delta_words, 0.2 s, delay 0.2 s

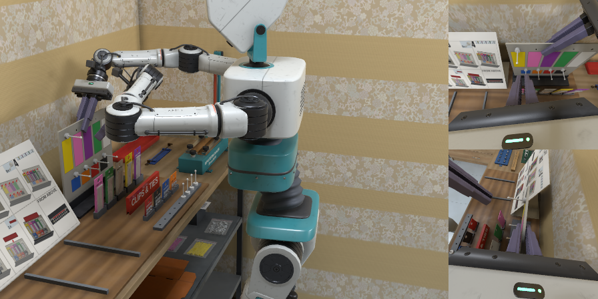R -466 560 1732, -20 75 -63, -96 0 30, 13. L -378 547 1627, -64 74 19, 18 -9 98, 9. Base. Camera 1623, 0 34 94, 100 -1 0

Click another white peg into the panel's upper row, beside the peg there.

R right 17 up 13 away 55 tipaway 3 tipright 1 L right 59 down 55 away 17 tipaway 4 ccw 10 tipright 22 open 1 B500500500
